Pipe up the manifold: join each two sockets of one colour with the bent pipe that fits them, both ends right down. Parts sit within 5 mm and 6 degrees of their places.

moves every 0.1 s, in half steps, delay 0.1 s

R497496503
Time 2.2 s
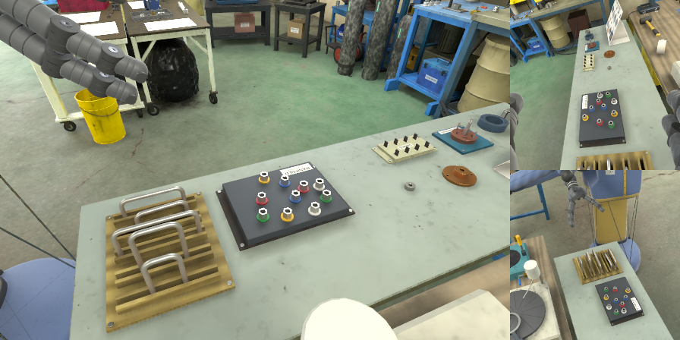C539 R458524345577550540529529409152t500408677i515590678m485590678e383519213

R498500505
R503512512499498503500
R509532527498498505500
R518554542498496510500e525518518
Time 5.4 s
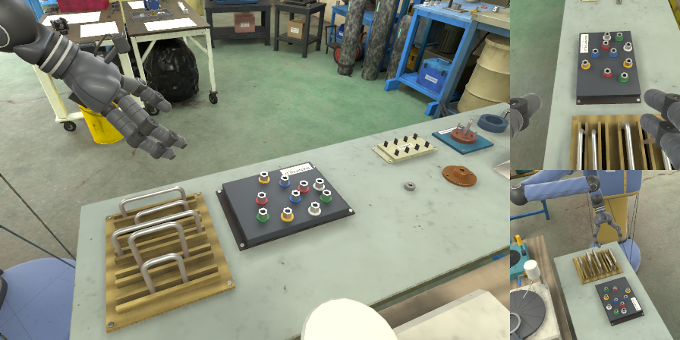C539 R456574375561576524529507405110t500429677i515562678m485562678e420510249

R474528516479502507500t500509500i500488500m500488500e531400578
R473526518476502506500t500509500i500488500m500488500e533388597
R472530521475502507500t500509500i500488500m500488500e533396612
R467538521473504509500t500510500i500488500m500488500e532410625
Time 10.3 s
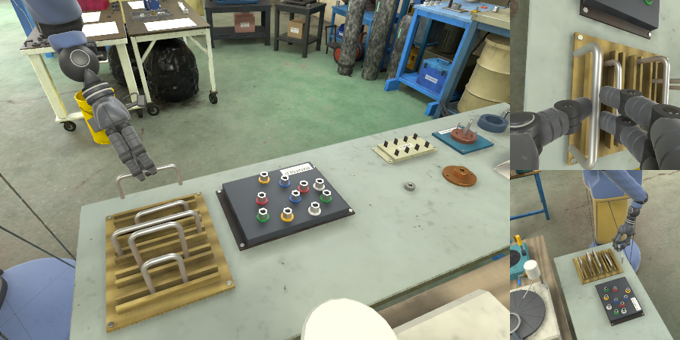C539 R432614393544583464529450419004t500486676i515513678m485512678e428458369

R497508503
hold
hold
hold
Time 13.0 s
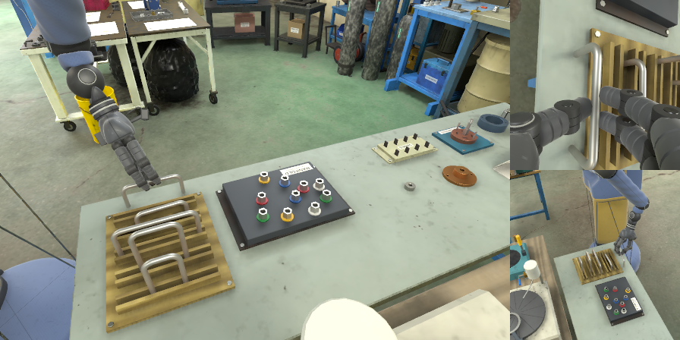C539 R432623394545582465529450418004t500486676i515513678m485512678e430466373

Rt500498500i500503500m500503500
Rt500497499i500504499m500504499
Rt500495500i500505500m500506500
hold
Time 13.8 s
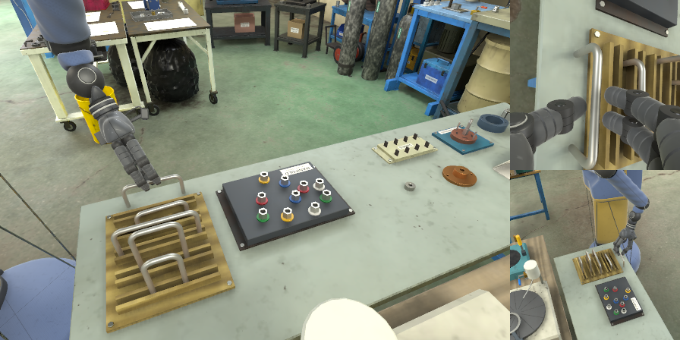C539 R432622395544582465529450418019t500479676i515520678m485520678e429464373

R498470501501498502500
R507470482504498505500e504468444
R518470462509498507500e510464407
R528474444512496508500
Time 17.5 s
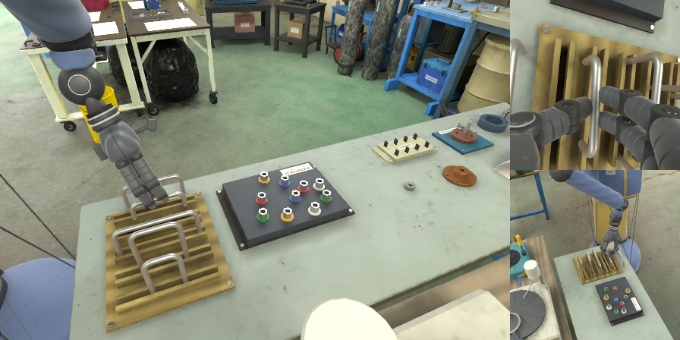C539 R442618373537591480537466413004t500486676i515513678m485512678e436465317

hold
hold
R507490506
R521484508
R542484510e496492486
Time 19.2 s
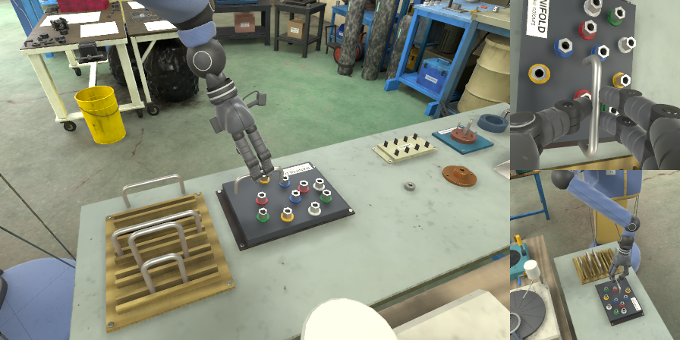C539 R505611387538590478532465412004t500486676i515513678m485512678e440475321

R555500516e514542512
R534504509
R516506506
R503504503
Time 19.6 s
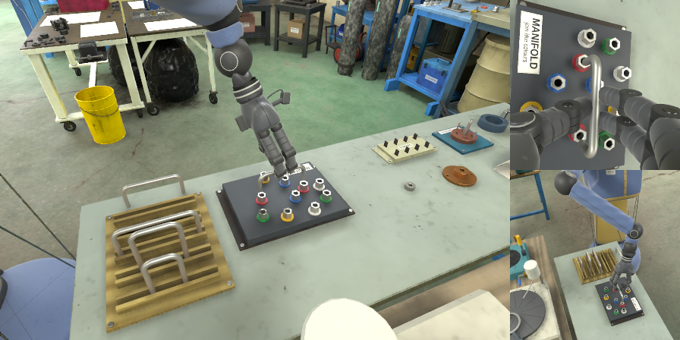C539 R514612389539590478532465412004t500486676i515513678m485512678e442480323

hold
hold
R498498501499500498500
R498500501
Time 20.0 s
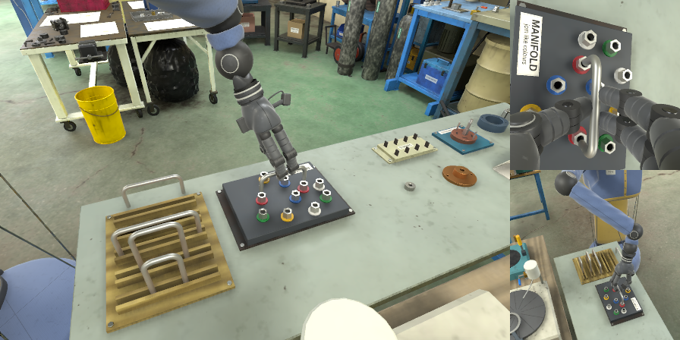C539 R514613389539589478532464412004t500486676i515513678m485512678e442481323

R498502501
R498502501499502498500i500481491
R497502499
R498504501
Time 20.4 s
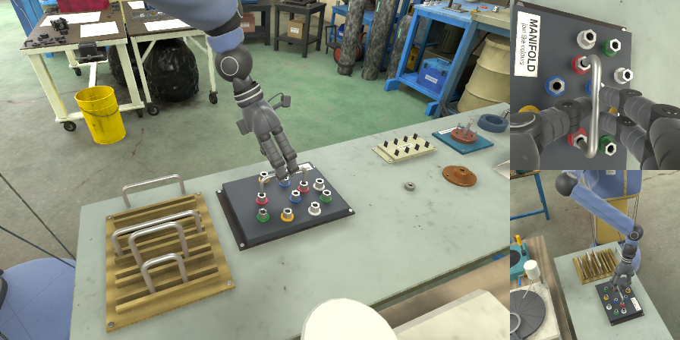C539 R514614389540589477531464412004t500486676i515512678m485512678e442482324

R498506501
R496508502
R496508502
R496506502
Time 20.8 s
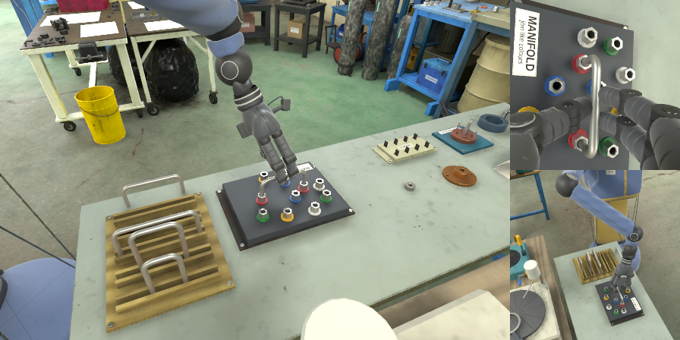C539 R514616389540589477531464412004t500486676i515512678m485513678e443483324

R496508502
R498510501
R498510501
R498508501
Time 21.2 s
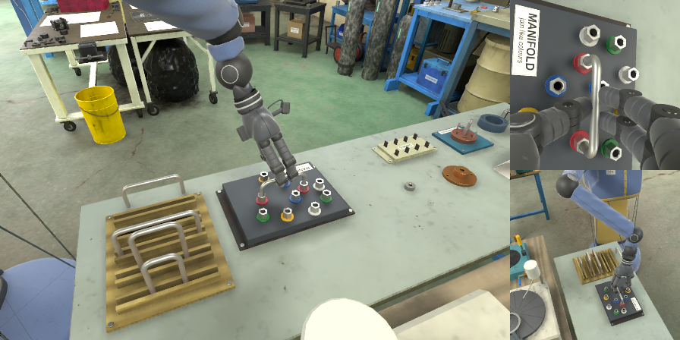C539 R514619389540589477531464412004t500486676i515512678m485513678e443485324

R498508501
R498508501
R498508501
hold
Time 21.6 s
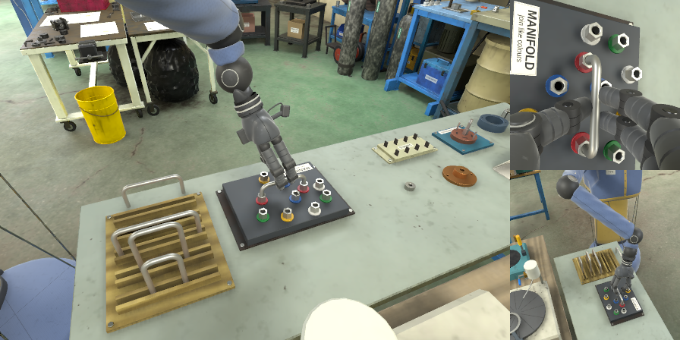C539 R514620389540589477531464412003t500487676i515513678m485513678e443486325

R498506501
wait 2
R498502501t500511495i500490496m500491496
R498498501t500499500i500499500m500499500
R498496501t500498500i500501500m500501500
Rt500498500i500502500m500502500
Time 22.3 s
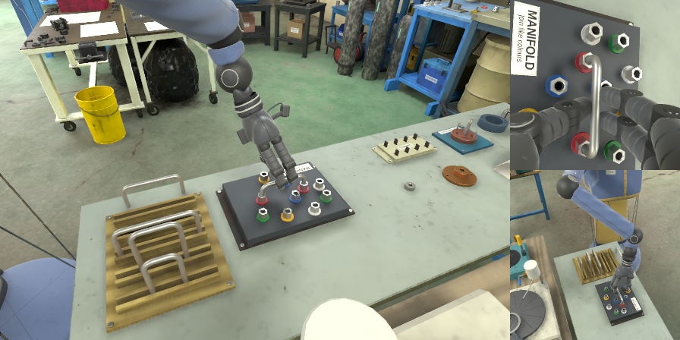C539 R514620389540589477531464412006t500485676i515514678m485514678e443486325

Rt500497500i500504500m500503500
Rt500494500i500506500m500506500
hold
hold
R495488504
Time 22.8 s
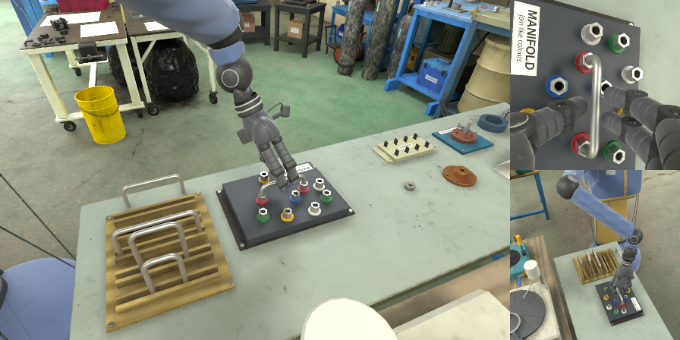C539 R514620389540589477531464412017t500479676i515519678m485519678e443486325

R493476509
R487472510
R478476509
R459484505505498502500
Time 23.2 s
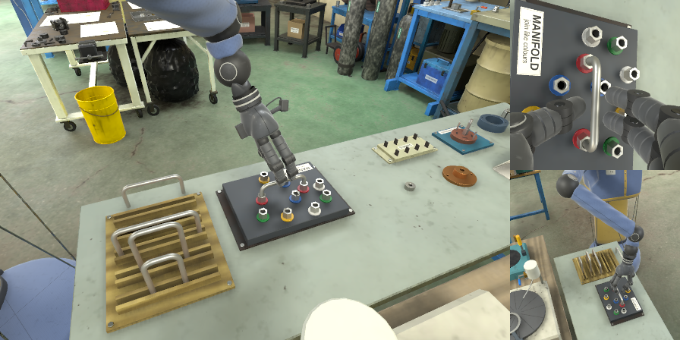C539 R512616390540589477531464412020t500478676i515521678m485521678e442483325

R441488499511498504500
R423488494518500507500
R409488496524500509500e487496410
R401490492524500509500e484500407
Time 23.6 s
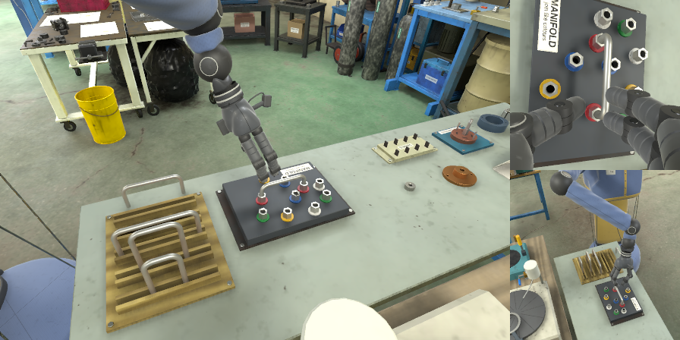C539 R498614390537592487533474409020t500478676i515521678m485521678e440480309

R397494494524498511500e482510401
R395496495525498513500e479518396
R395496493525500513500e476520399
R395496495525500513500
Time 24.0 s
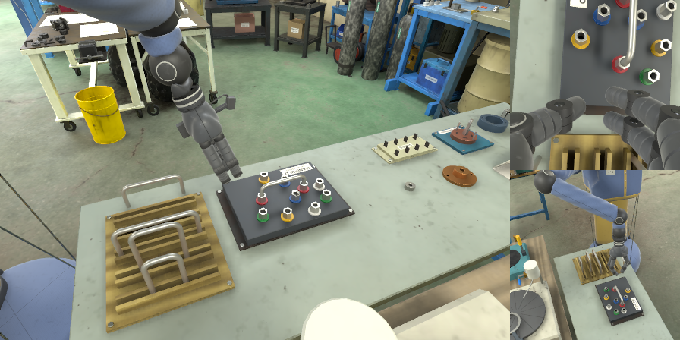C539 R478613389532595502534491407020t500478676i515521678m485521678e437481293

R395496495525498513500
R397498492525498513500
R397500492526498515500e463538403
R397502494526498515500e460540406
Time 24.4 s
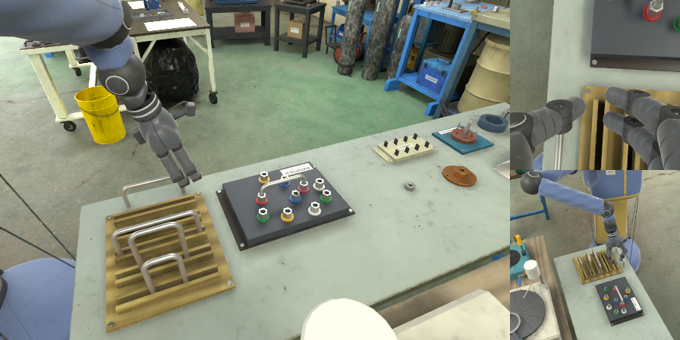C539 R453612388522595523535514407020t500478676i515521678m485521678e429488268

R402502494523498514500e460546413
R413504496520500511500e465544428
R428506498515500509500e472536445
R451508502509498507500e482528469
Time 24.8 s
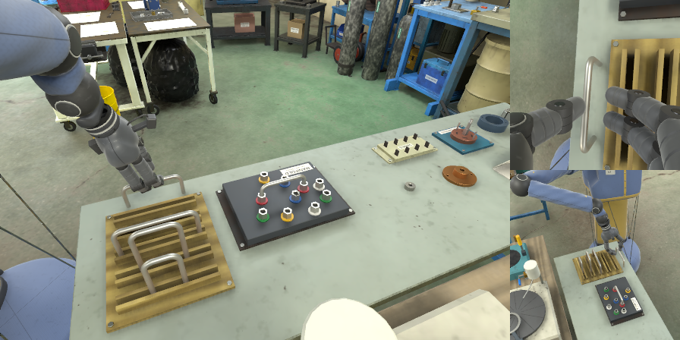C539 R432613387515591538533531411020t500478676i515521678m485521678e422495254

R472510506
R486506504
R494500502
hold
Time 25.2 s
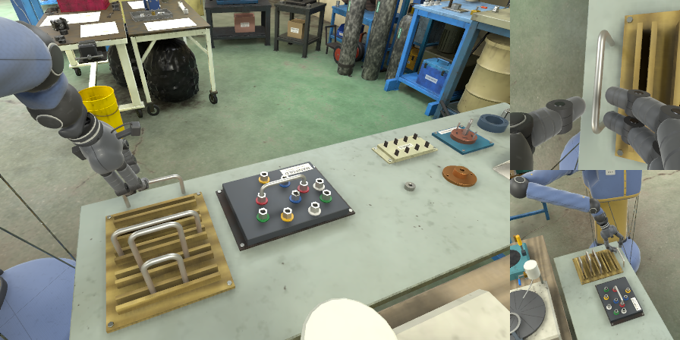C539 R427615388512591540533535412020t500478676i515521678m485521678e422497253

hold
R497506503500502500500
R496516506
R497522508499502498500
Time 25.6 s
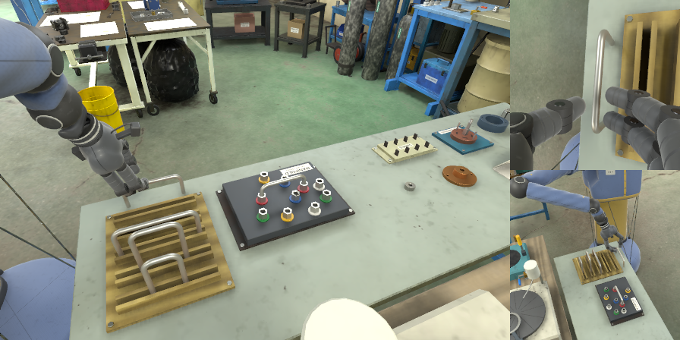C539 R427616388513591540533535412020t500478676i515521678m485521678e422499253

R495524509
R495522509
R496516506t500503500i500496500m500495500
R495508504t500504500i500495500
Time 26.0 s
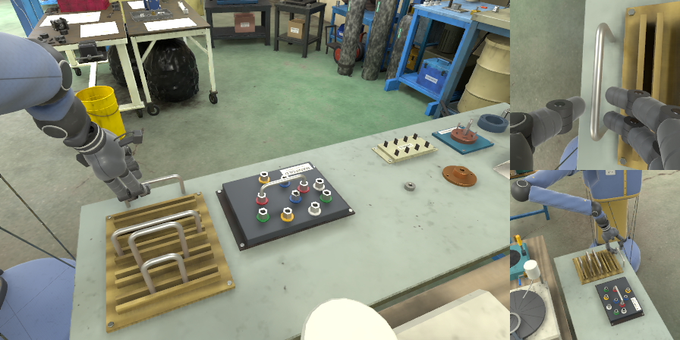C539 R427622390513591540532534412020t500478676i515521678m485521678e424503256

R495502504t500504500i500495500m500495500
R497500503t500504501i500495500m500494500
Rt500504501i500495500m500495500
Rt500505500i500495500m500494500
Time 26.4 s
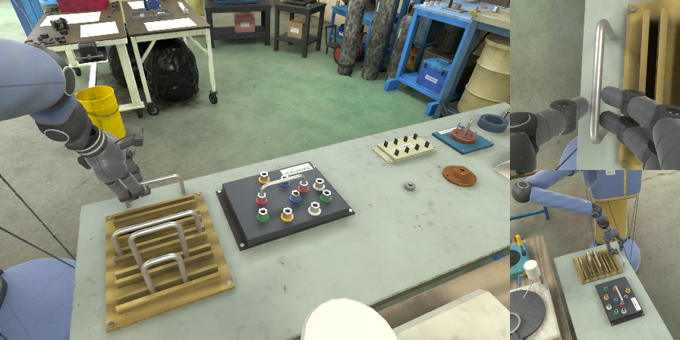C539 R426623390513591540532534412010t500483676i515515678m485515678e425503256

Rt500502499i500499499m500499499
R498498501t500510496i500493497m500493497
Rt500518491i500487494m500487494
R498498501t500523488i500482492m500482492
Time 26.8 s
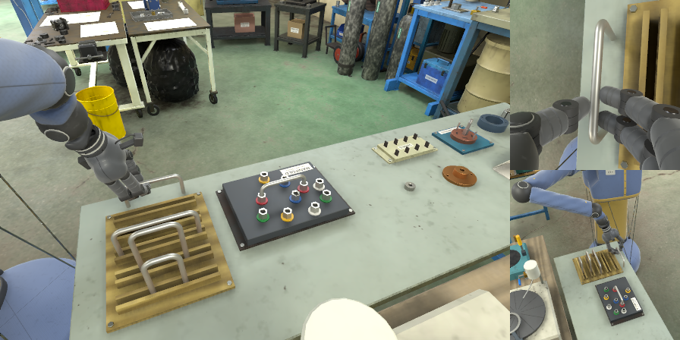C539 R426623390513591540532534412006t500484677i515514678m485513678e425503256

hold
R498498501i500482492m500481492
Rt500521490
hold
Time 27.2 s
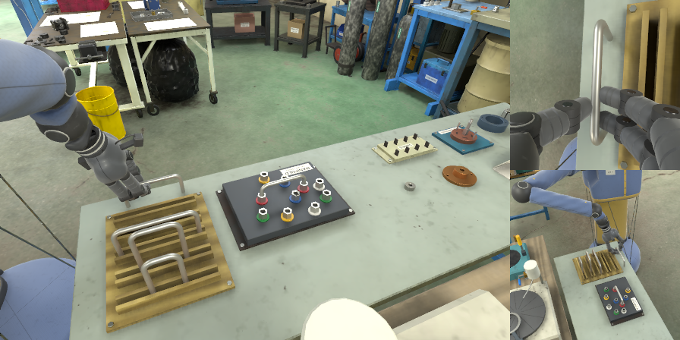C539 R426623390514591540532534412004t500486676i515513678m485512678e425503256

hold
R496492502
R496484502
R498474501
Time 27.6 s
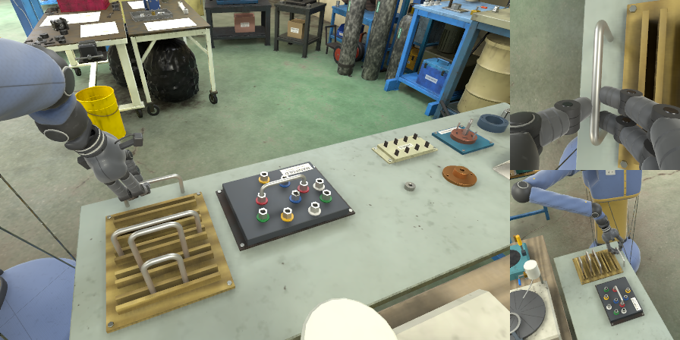C539 R426622390513591540532534412003t500486676i515513678m485512678e424503256

R498468501e493476494
R498470501
R499476503
R499488503
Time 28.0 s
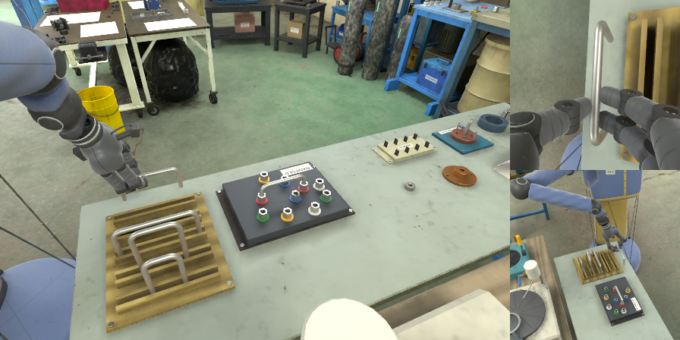C539 R426616390513591540532534412003t500486676i515513678m485512678e423498255

R499494503
hold
hold
R503486501500502500500
R512474502500504500500
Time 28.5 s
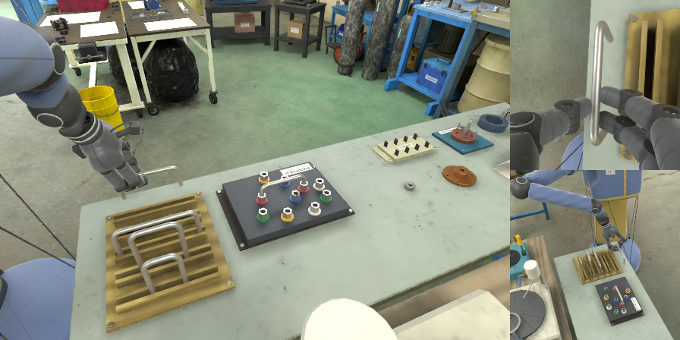C539 R426616390513591540532534412003t500486676i515513678m485512678e423498255

R527470502498512501500
R540472502498522501500
R548476505499530498500
R553478506499534498500e509478527
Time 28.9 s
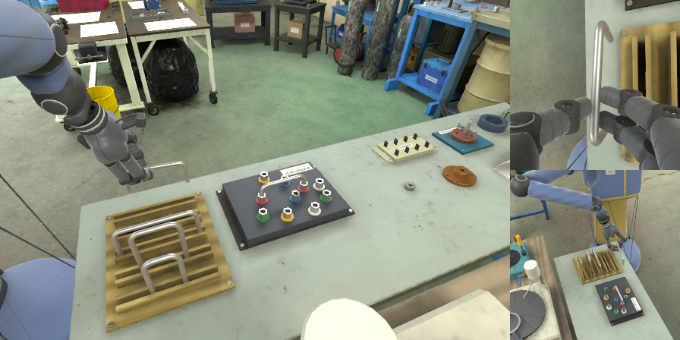C539 R434610390518591538520534408003t500486676i515513678m485512678e424493257

R555480507497536499500
R554482505497536499500
R556484504499536498500
R556484504499536498500
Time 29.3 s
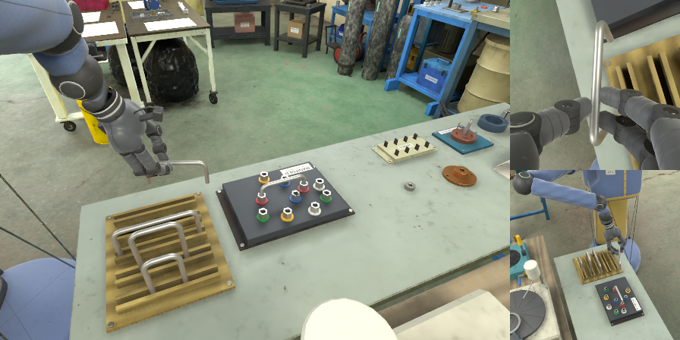C539 R445607390526591531498533406003t500486676i515513678m485512678e426489263

R557486506499536498500e516482543
R555488507497534499500
R555488507497534497500
R557490506498536496500
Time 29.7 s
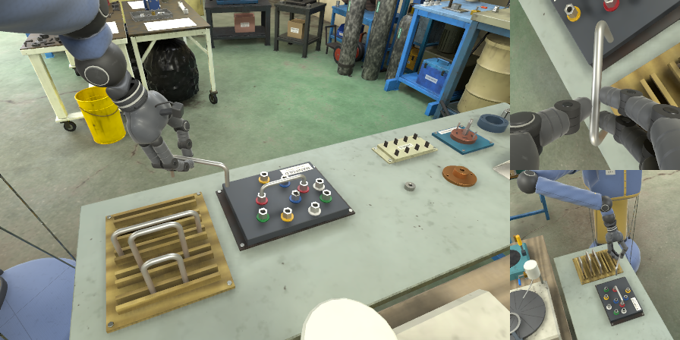C539 R460604391534591521470532410003t500486676i515513678m485512678e431484275

R557490506499536498500
R556490504497536499500
R557492506497536499500e517490556
R557494506497536499500e517492554
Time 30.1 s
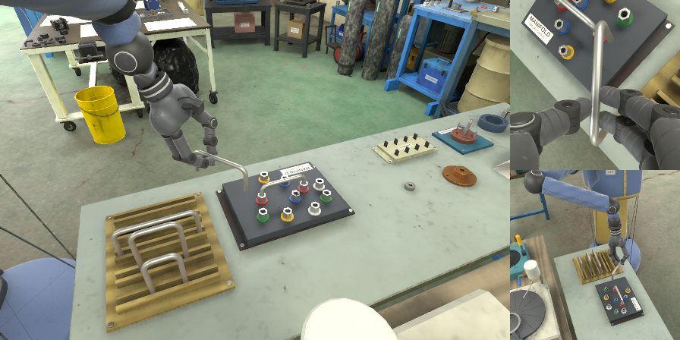C539 R474603392539591510446532422003t500486676i515513678m485512678e435482286

R557494506497534499500e517500554
R559494505498534496500e517504554
R559496505498536496500e517506554
R557498506497536499500e516508558
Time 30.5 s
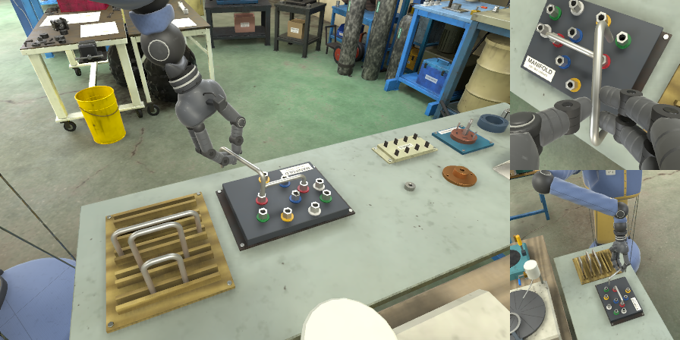C539 R486602392540591500429531437003t500486676i515513678m485512678e437481294

R558502508497536499500e516514558
R557504506498534496500e515514561
R553508506498528496500e514518553
R544514505499522498500
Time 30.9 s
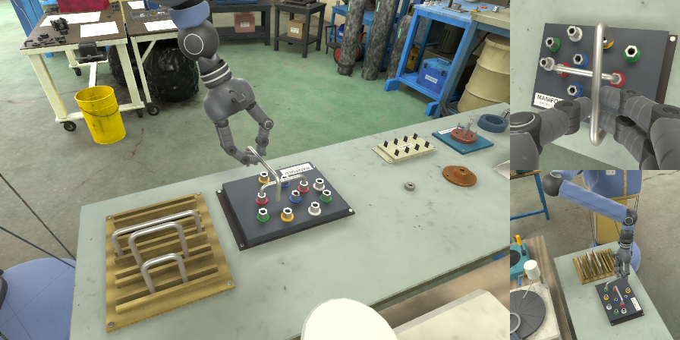C539 R501604393539591487414531460003t500486676i515513678m485512678e441484310

R528518503499514498500
R512516502
R501508502
hold
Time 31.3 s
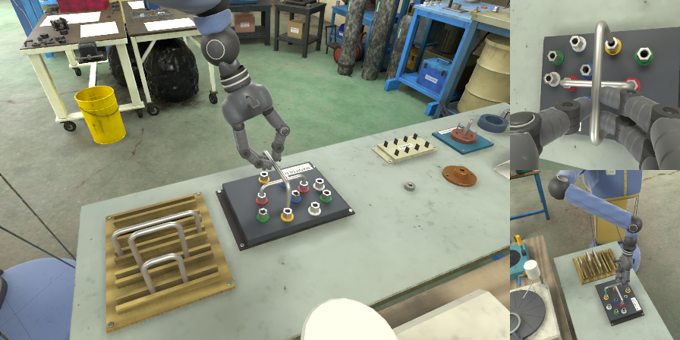C539 R507608393538591483411531468003t500486676i515513678m485512678e442487314

hold
hold
hold
R498500501
R497502503
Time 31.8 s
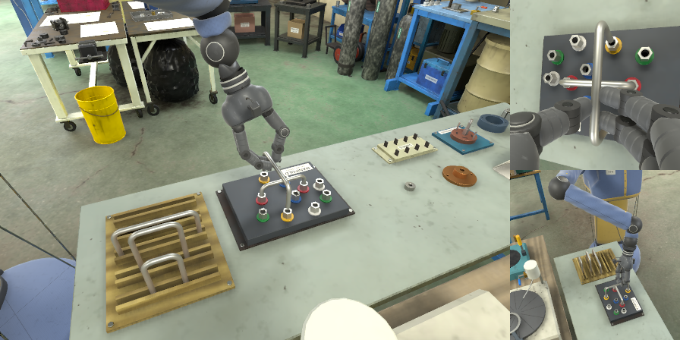C539 R507608393538591483411532468003t500486676i515513678m485512678e443487314

R497504503498500501500
R499504503t500520491i500481492m500481491
R498506501
R498506501
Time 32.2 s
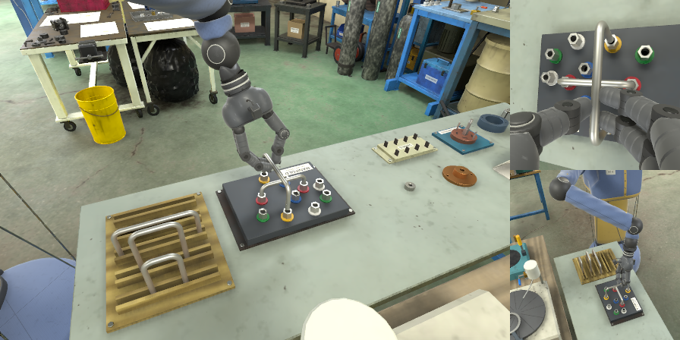C539 R507610393538591483411531467004t500486676i515513678m485512678e443488315

R498506501
R498506501
R496506502
R496508502
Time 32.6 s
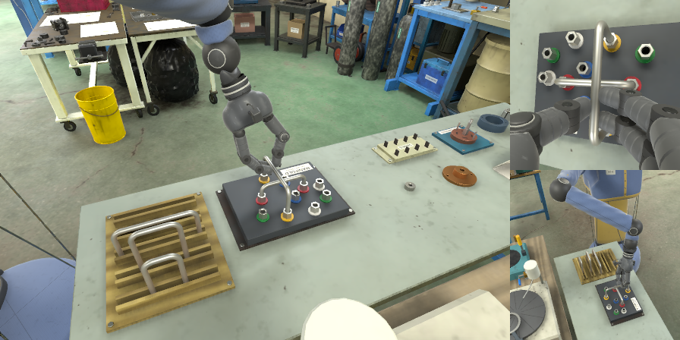C539 R507612393538591483411531467004t500486676i515512678m485511678e443490315

R498510501
R498510501
R498510501
R496510502
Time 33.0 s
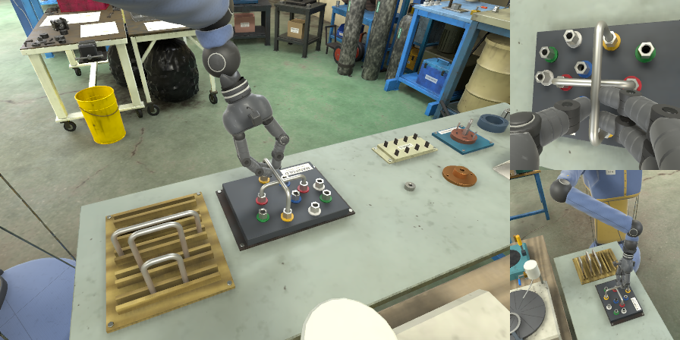C539 R507614393538591483411531467003t500486676i515512678m485511678e444491315

R496510502
R496510502
R498508501
hold
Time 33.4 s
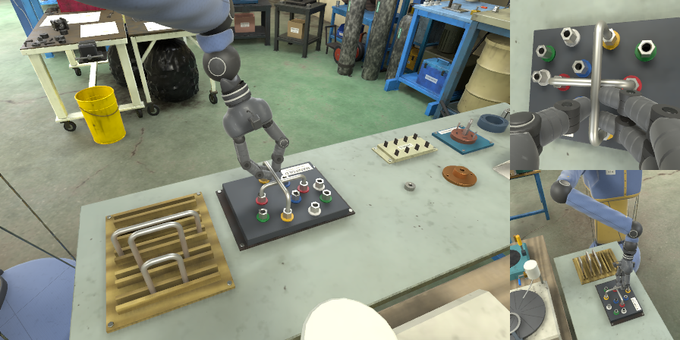C539 R507615393538591483411531467003t500486676i515512678m485511678e444492316

hold
R498502501t500511495i500491496m500491496
R498498501t500501500i500499500m500499500
Rt500499500i500501500m500501500
Rt500498500i500503500m500502500
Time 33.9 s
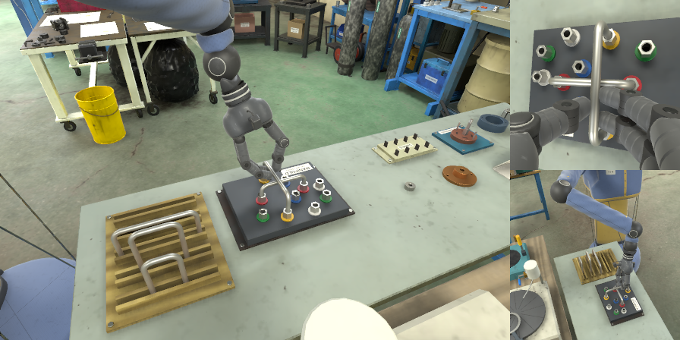C539 R507615393538591483411531467006t500484677i515513678m485512678e444492316

R496498502t500497500i500504500m500503500
Rt500494500i500506500m500507500
Rt500494500i500505500
Rt500497500m500505500
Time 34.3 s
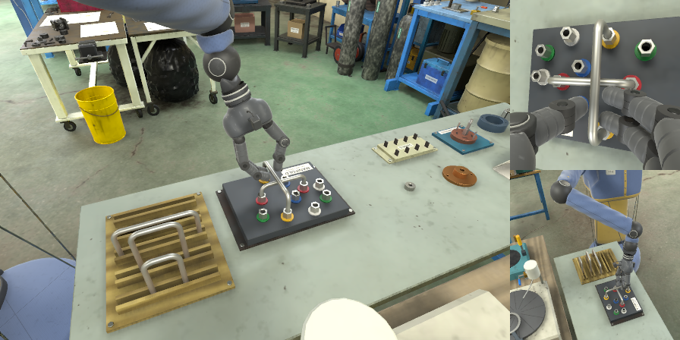C539 R507616393538591483411531467016t500479677i515518678m485517678e444492316

R498494501
hold
hold
hold
R494482501
